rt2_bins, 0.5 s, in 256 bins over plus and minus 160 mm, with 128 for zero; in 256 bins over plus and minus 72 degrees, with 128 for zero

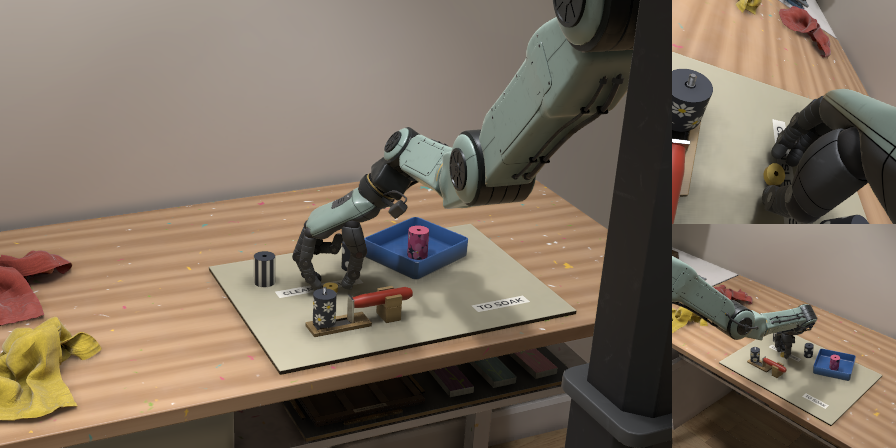R 719 30 35, 0 1 -100, 50 87 0, 34, tips 20 28 149, 31 80 150, 8 83 149, -13 48 80. Base. Camera -833 725 933, 83 -37 -42, -40 -92 2

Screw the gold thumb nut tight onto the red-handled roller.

0 128 128 121 128 128 128 214 128 133 128 128 122 128 128 123 128 128 128 128 128 128 128
